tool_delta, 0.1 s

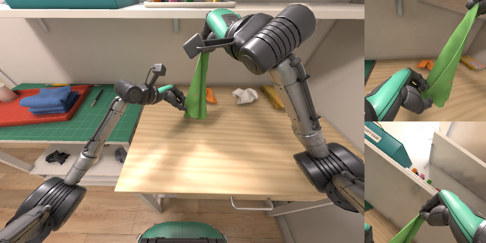R 66 111 393, -14 70 70, -14 -71 69, 0, tips 15 44 124, 22 51 126, 5 49 125, -13 47 122, -28 49 109. L 8 311 381, 71 70 -4, -6 1 -100, 23, tips 15 -26 124, 21 -64 125, 4 -65 125, -12 -62 122, -28 -65 109. Base. Head 0 36. Camera 457, 0 73 68, 100 0 0

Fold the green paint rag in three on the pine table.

R500500500500500500500t504531484i497483492m500490495r500501500l500500500 L500500500500500500493t500496500i500505500m500504500r500506500l500505500 B500500500
